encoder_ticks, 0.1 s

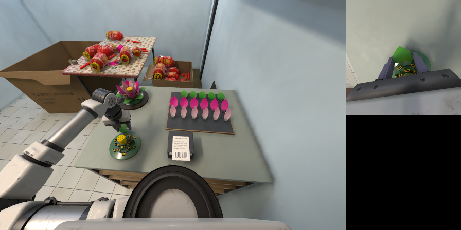R joints -98 89 88 120 91 90 148, 585 261 50, 5 1 -100, 17 -99 -1, 50. Torso joints 581. Base. Head 0 50. Camera 247 0 568, 64 0 -77, 0 -100 0
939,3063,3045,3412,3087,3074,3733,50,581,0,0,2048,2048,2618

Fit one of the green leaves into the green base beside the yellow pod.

938,3060,3049,3412,3091,3072,3733,44,581,0,0,2048,2048,2618
